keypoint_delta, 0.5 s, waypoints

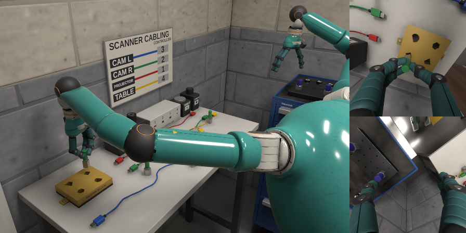R 534 368 1291, 0 100 0, -95 -1 -31, 126, tips 0 -75 146, 12 74 147, -12 74 147. L -302 516 788, 2 100 9, -35 9 -93, 4, tips 0 11 145, 12 -10 146, -12 -12 147. Base. Camera 634, 0 44 90, 100 0 0

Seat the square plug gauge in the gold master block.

R500500500t500500500i500500500m500500500 L497525502499499503496500495t500491496i500507497m500508497
